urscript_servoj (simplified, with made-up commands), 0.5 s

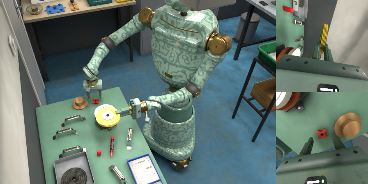R joints 50 39 -48 82 93 -114 23, 516 -305 62, 1 1 -100, 68 -73 0, 60. L joints 21 -9 -17 88 40 -22 59, 615 -10 193, 87 -50 0, 0 0 100, 13. Torso joints 373. Base. Camera 1263 638 1220, -57 -45 -69, -62 78 0
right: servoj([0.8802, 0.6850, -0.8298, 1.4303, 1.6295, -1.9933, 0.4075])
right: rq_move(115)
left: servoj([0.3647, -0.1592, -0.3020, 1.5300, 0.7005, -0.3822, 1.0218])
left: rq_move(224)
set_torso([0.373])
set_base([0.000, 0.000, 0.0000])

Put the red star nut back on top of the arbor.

right: servoj([0.8810, 0.6857, -0.8298, 1.4322, 1.6315, -1.9951, 0.4096])
left: servoj([0.3202, -0.1278, -0.5465, 1.5025, 0.4965, -0.2468, 1.2165])
left: rq_move(254)
set_base([0.000, 0.000, 0.0003])
